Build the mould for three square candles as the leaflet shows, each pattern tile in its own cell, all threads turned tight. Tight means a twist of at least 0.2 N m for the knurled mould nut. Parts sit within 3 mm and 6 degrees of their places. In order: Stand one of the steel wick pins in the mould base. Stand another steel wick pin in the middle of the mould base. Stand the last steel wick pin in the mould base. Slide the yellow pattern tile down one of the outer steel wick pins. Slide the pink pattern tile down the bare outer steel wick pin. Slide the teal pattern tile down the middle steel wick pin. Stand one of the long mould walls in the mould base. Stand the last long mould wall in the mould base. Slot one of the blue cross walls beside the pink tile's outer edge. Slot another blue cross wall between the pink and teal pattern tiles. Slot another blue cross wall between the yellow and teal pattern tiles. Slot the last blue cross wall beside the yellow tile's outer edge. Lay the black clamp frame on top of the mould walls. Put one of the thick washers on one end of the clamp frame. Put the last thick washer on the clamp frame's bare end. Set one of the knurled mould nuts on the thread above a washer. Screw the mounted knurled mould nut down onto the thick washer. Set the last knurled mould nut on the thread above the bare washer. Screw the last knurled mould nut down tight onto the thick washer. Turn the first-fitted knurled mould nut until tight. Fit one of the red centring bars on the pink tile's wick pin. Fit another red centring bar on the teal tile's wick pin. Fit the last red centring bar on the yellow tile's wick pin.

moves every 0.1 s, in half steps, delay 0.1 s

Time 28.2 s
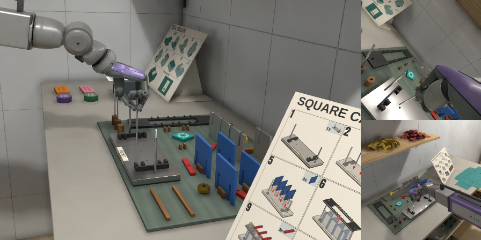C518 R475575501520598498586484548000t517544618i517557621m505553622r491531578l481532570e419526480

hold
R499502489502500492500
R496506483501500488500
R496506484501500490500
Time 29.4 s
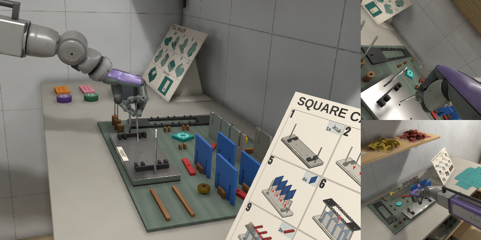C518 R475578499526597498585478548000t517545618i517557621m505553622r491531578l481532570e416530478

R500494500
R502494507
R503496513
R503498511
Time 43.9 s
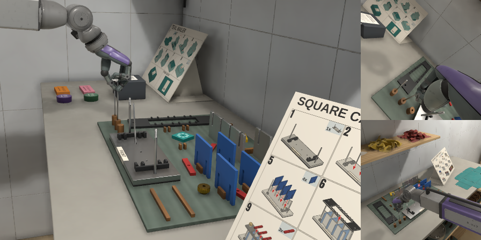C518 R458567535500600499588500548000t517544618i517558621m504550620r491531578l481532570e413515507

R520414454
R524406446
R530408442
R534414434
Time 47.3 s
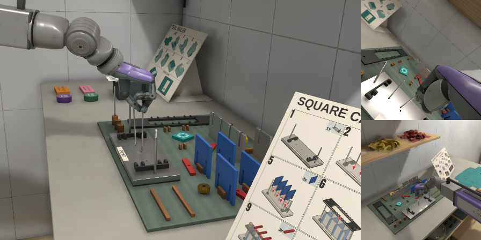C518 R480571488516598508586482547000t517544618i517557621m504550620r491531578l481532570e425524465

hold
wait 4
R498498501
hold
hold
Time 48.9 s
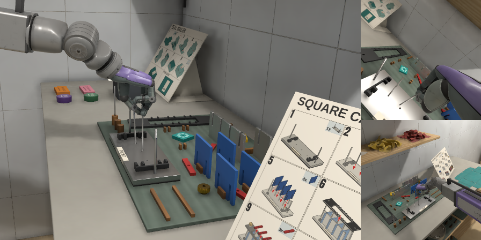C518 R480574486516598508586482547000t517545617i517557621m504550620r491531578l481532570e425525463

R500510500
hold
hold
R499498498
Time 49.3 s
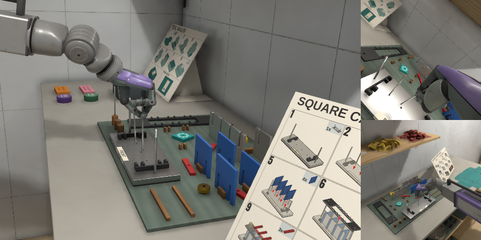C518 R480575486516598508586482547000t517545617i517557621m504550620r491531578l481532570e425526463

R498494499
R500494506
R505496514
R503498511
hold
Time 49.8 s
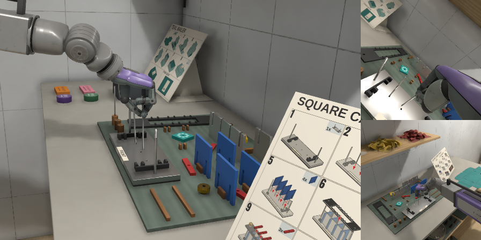C518 R480574488516598508586482547000t517545617i517557621m504550620r491531578l481532570e425526465

hold
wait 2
R500496500
R500492500
R500492500
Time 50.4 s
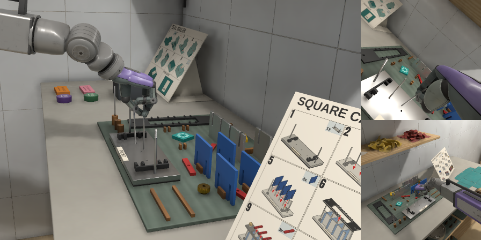C518 R480574488516598508586482547000t517545617i517557621m504550620r491531578l481532570e426526465

R498492499
hold
hold
R500498500
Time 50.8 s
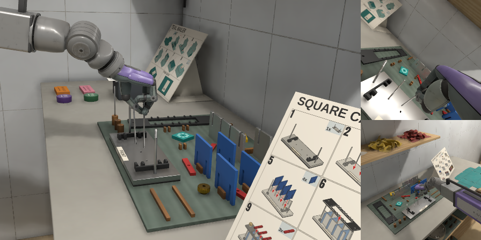C518 R480573488516598508586482547000t517545617i517557621m504550620r491531578l481532570e425525465

hold
hold
hold
R493502488
R488506476
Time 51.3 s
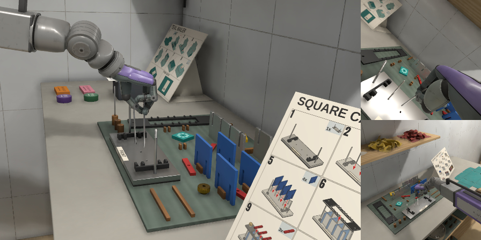C518 R480573488516598508586482547000t517545617i517557621m504550620r491531578l481532570e425525464

R489506481
R494504490
R499504498
R500506500
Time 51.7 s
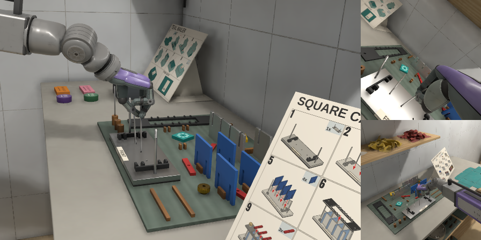C518 R479575485516598508586482547000t517545617i517557621m504550620r491531578l481532570e424526462

R500508500
R498510499
hold
hold
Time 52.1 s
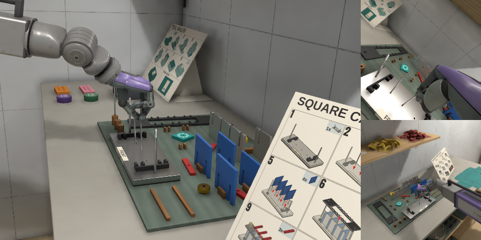C518 R479576485516598509586482547000t517545617i517557621m504550620r491531578l481532570e424528462

R501496498
R500494500
R502494507
R503496513
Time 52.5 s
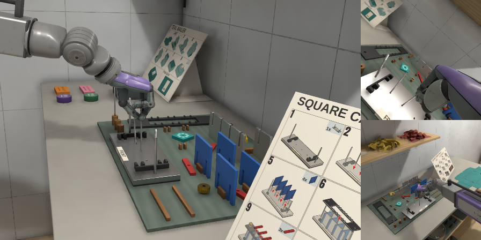C518 R479576486516598508586482547000t517545617i517557621m504550620r491531578l481532570e424527463

R501496511
hold
hold
hold
hold
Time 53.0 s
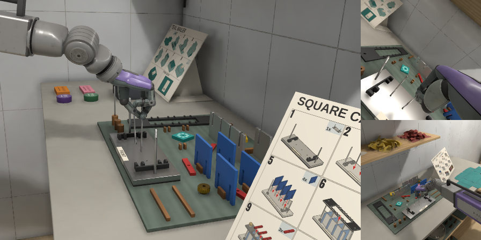C518 R479575487516598508586482547000t517545617i517557621m504550620r491531578l481532570e425527464

R499502498
R499504496
R498506493
R498508493
R498508493
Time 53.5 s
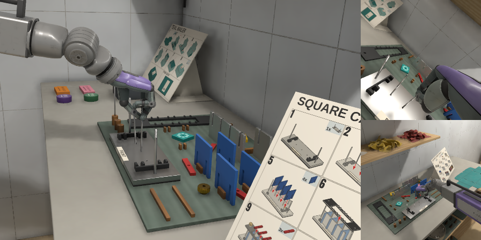C518 R479577486516598508586482547000t517545617i517557621m504550620r491531578l481532570e424528463

R497506495m500503501
hold
Rm500503501
Rm500503501
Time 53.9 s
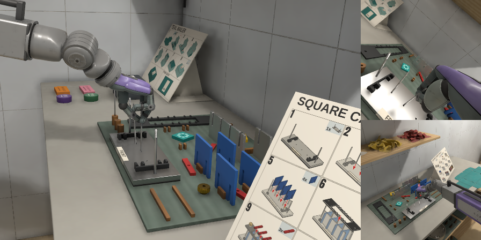C518 R479578486516598508586482547000t517545617i517558621m504552620r491531578l481532570e424529463

hold
Rm500503502
Rt500495500i500499500m500501501
Ri500499500m500500501
Ri500501500m500497499
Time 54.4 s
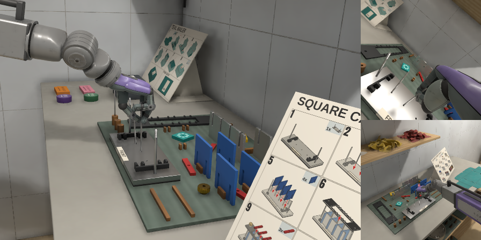C518 R479578486516598508586482547000t517542617i517557621m504553622r491531578l481532570e424529463

Rt499494501i500501500m500496498
Rt499494502m500498499
Rm500500499
Rt499497501m500501500
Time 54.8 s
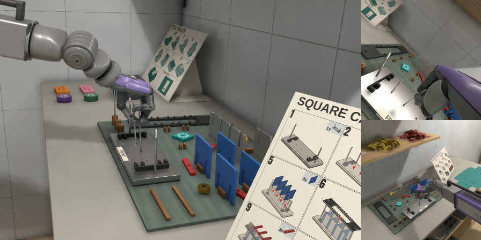C518 R479578486516598508586482547004t516536619i517558621m504551621r491531578l481532570e424529463

Rt499497501
Rt499497501
hold
Rt500498501
Rt500498501
hold
Rt500498501
R500496500
R502490501t499498501
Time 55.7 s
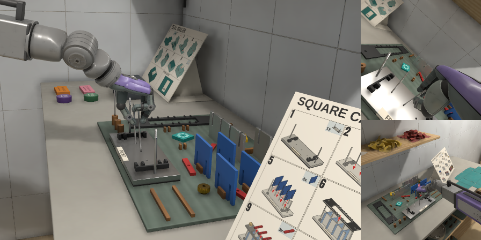C518 R479577486516598508586482547010t514530621i517558621m504552621r491531578l481532570e424529463

R504474501t499498501
R502462501
R500460500
R498466499
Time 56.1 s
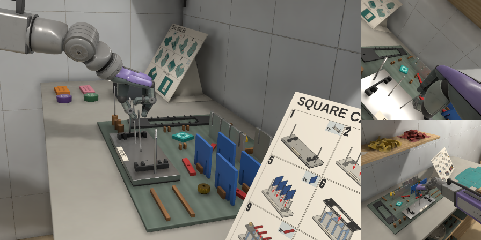C518 R480571486516598508586482547012t514528622i517558621m504552621r491531578l481532570e425524463

R499480498
hold
R501496498
hold
hold
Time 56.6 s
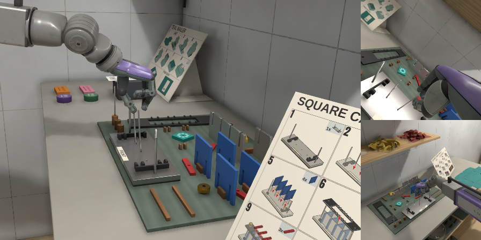C518 R480569486516598508586482547012t514528622i517558621m504552621r491531578l481532570e425522463

hold
R497490503
R495482511
R486476529499500502500
R477476548497500503500
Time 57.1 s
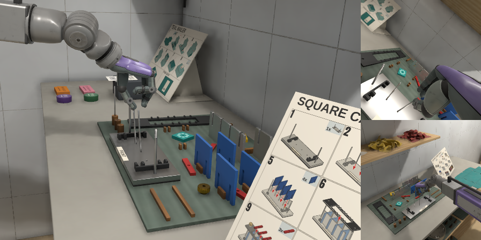C518 R479566489515598508586483547012t514528622i517558621m504552621r491531578l481532570e424519465

R469482571497498505500
R465488586496498507500
R461496593496500507500
R459500593496500507500
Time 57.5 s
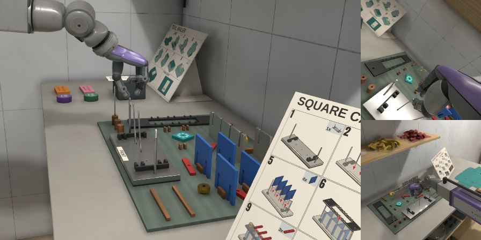C518 R472564505511599505587488548012t514528622i517558621m504552621r491531578l481532570e420516479

R459502595498500508500
R461502593498500508500
R461502593498500508500
R459502595496500507500
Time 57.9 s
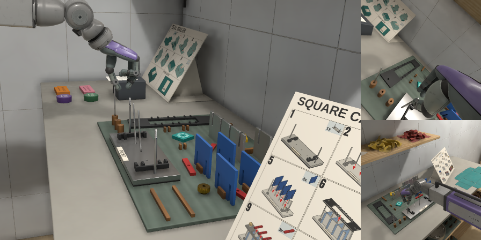C518 R464565524506600503588494548012t514528622i517558621m504552621r491531578l481532570e415515496

R459502595496500507500
R462502591498498506500
R467506578498498506500
R474510561
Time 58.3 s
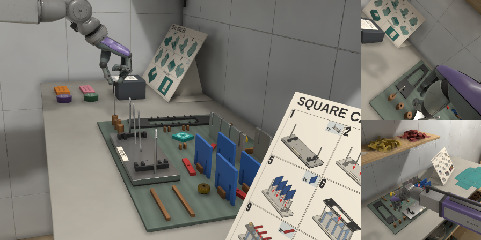C518 R456566542501600500587499548012t514528622i517558621m504552621r491531578l481532570e411515513

R482510539499500504500
R491508518
R497506505
hold
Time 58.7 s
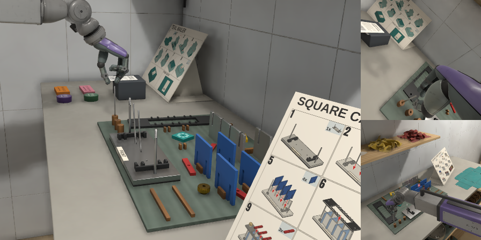C518 R454568548500600500588500548012t514528622i517558621m504552621r491531578l481532570e410516518

hold
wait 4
R499496496
hold
hold
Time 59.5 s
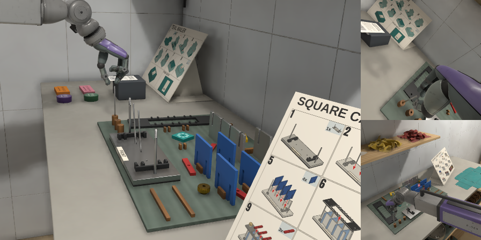C518 R454568548500600500587500548012t514528622i517558621m504552621r491531578l481532570e410516517

hold
R502504499
R503512497
R503522497
R503526497
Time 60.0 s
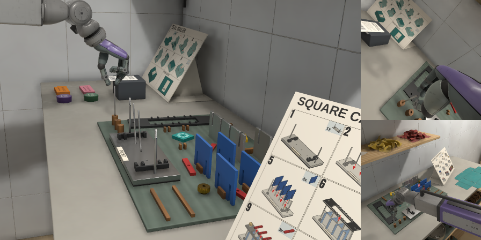C518 R454570548500600500587500548012t514528622i517558621m504552621r491531578l481532570e411518517

R501526498
R499524498
R495520497
R495512495
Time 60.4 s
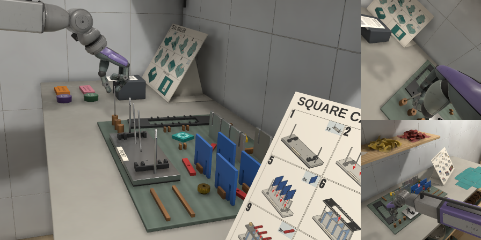C518 R454575547500600500587501548012t514528622i517558621m504552621r491531578l481532570e411523517

R493506494
hold
R497500497
hold
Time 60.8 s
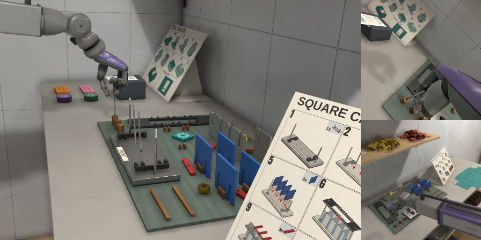C518 R453577547500600500587500548012t514528622i517558621m504552621r491531578l481532570e410523517

hold
hold
Rt501509498
Rt502511497
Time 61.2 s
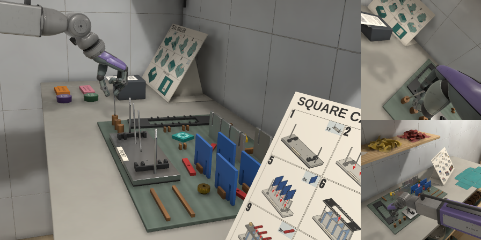C518 R453577547500600500587500548011t514529622i517558621m504552621r491531578l481532570e410524517

Rt502510497
Rt502509497
Rt501508497
Rt501507498
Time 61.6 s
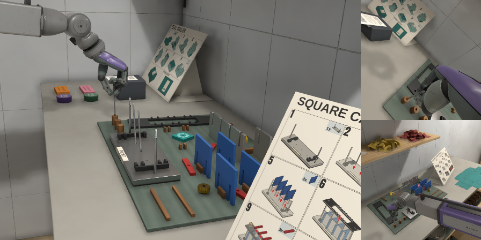C518 R453577547500600500587500548000t516540619i517558621m504552621r491531578l481532570e410524517

Rt501506498
Ri500499500
hold
Rt500502500m501498500
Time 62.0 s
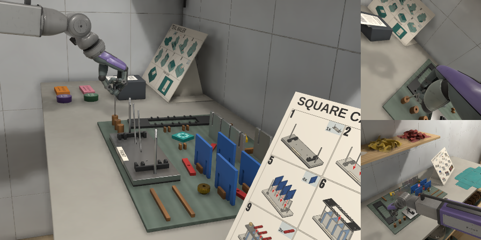C518 R453577547500600500587500548000t517545617i517559622m504552621r491531578l481532570e410524517

hold
hold
Rm500498499
R499496498
R499492498
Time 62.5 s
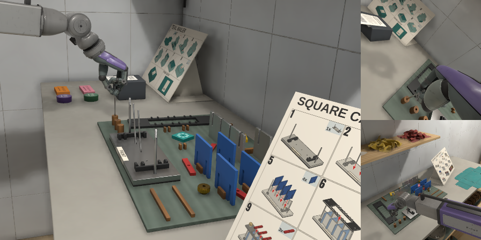C518 R453577547500600500587500548000t517545618i517559622m505551621r491531578l481532570e410523517

R499486498
R501476498
R501466496
R502458492
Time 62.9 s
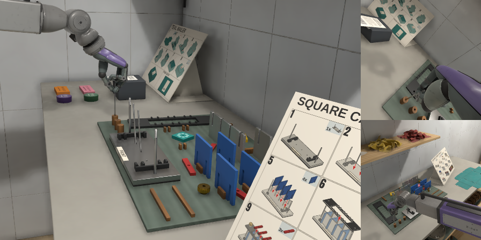C518 R454572547500600500587500548000t517545618i517559622m505551621r491531578l481532570e410520517

R507450481
R515440467
R521434452
R526428439
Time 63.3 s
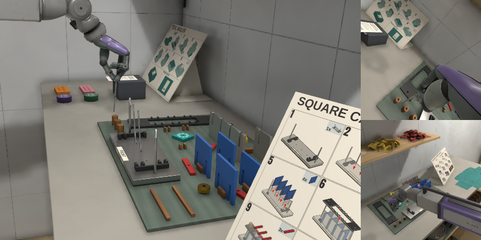C518 R457560539500600500587500548000t517545618i517559622m505551621r491531578l481532570e412511512

R530426431
R532426426
R532432426
R534436424
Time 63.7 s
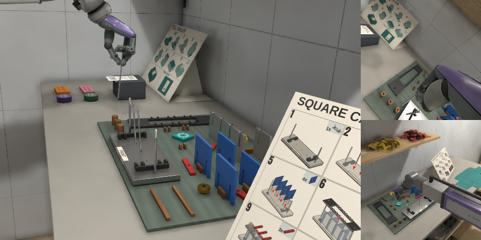C518 R462547527500600500587500549000t517545618i517559622m505551621r491531578l481532570e417499500

R535446422
R536460416
R539474413
R540484409
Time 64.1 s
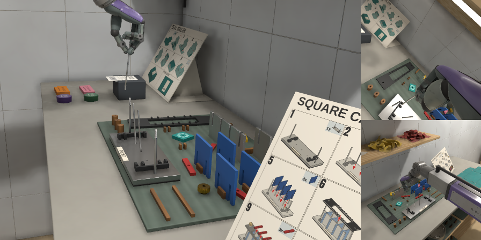C518 R470539511500600500587500549000t517545618i517559622m505551621r491531578l481532570e424492487

R540490409
R540494409
R540500409
R540508411
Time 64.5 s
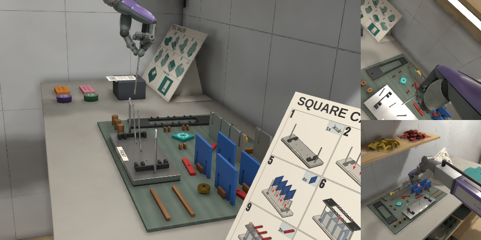C518 R478538492500600500587500549000t517545618i517559622m505551621r491531578l481532570e432491471

R535524420
R527546435
R519566451
R512578468
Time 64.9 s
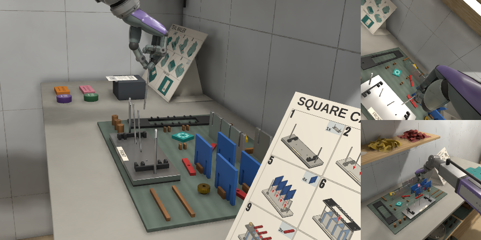C518 R485546479499600500587500549000t517545618i517559622m505551621r491531578l481532570e437498460

R506580483
R502574492
R499566498
R498558499
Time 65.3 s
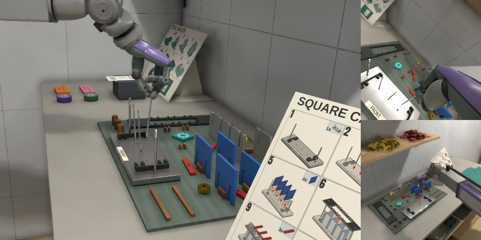C518 R486562476499600500587500548000t517545618i517559622m505551621r491531578l481532570e438511458

R498544499
R498530499
R498516499
hold
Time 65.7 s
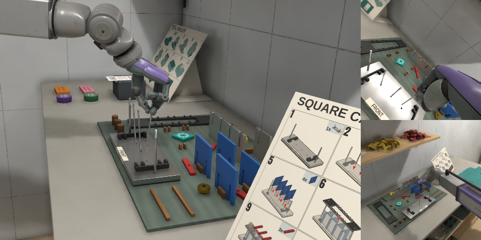C518 R486569476500600500587500548000t517545618i517559622m505551621r491531578l481532570e438517458

hold
hold
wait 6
R496500499501500496500
R493502496504500493500
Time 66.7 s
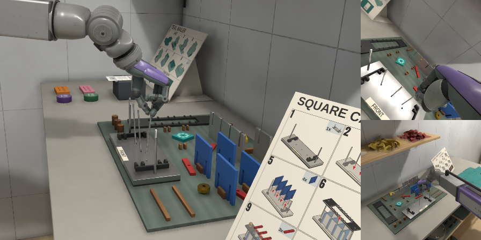C518 R486570476501600500588500548000t517545618i517559622m505551621r491531578l481532570e438518458

R489506493505500489500
R490508489507500487500
R490506491507500489500
R492504492504500491500
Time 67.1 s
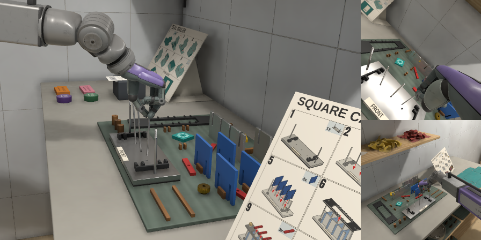C518 R484571475508600504587491548000t517545618i517559622m505551621r491531578l481532570e433521456

R495502495
hold
hold
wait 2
R498500491
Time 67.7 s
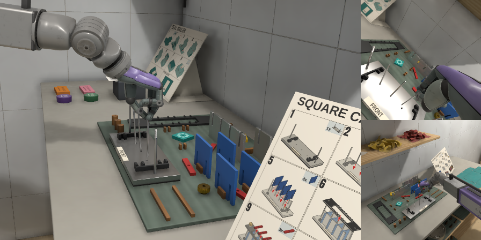C518 R484572475510599505587489548000t517545618i517559622m505551621r491531578l481532570e431522455

R496504483
R496504484
R498504493
R498504499
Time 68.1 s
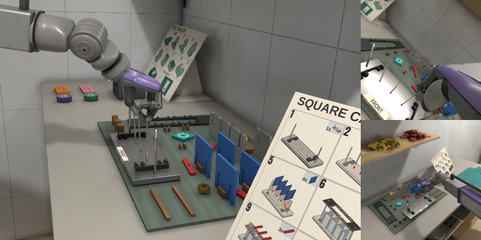C518 R483573472510599505587489548000t517545618i517559622m505551621r491531578l481532570e431523453

R500506500
R498508499
R498510499
hold
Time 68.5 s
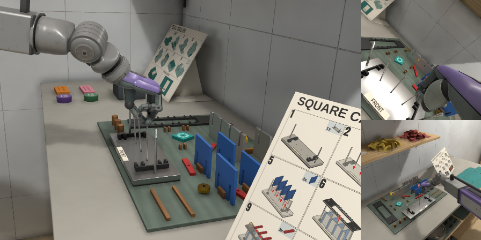C518 R483574472510599505587489548000t517545618i517559622m505551621r491531578l481532570e431524453

hold
R500496500
R500492500
R500492506
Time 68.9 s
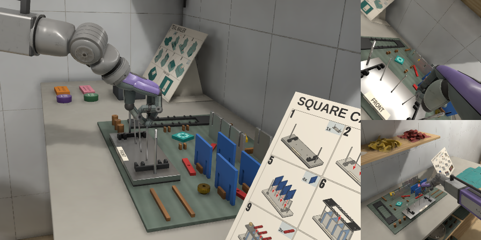C518 R484574472510599505587489548000t517545618i517559622m505551621r491531578l481532570e431524453

R503496513
hold
R501498504
Rm499502500
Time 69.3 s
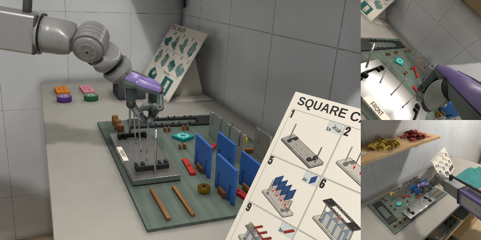C518 R484574474510599505587489548000t517545618i517559622m505551621r491531578l481532570e432524455

hold
hold
R499502498
R497504497
